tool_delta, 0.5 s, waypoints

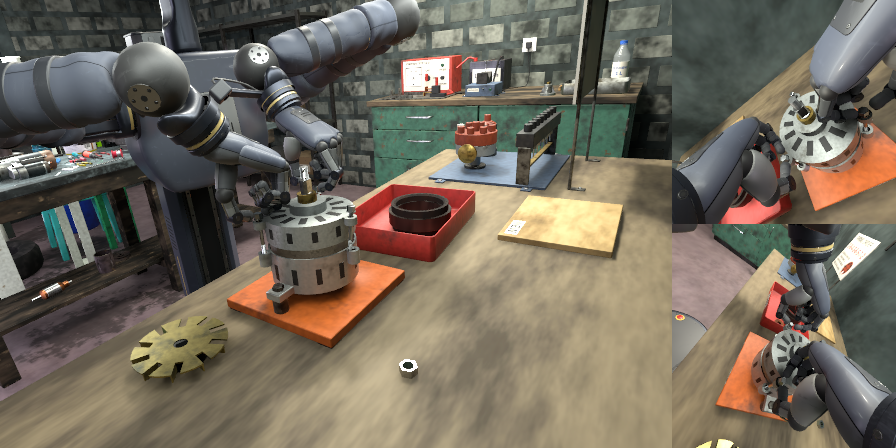R -125 202 540, 0 100 0, 74 0 67, 5, tips 18 33 107, 18 62 108, 6 43 74, -10 40 65, -21 39 59. L -50 201 649, 0 100 0, -83 0 55, 5, tips 17 -32 107, 18 -62 108, 7 -44 75, -10 -41 66, -21 -39 59. Camera 345, -3 37 93, 100 9 0

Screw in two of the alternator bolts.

R501504500500500394495t500504500i501495500m500500500r500500500l500500500 L501503501499499395495t500496500i501505500m500500499r500500500l500500500
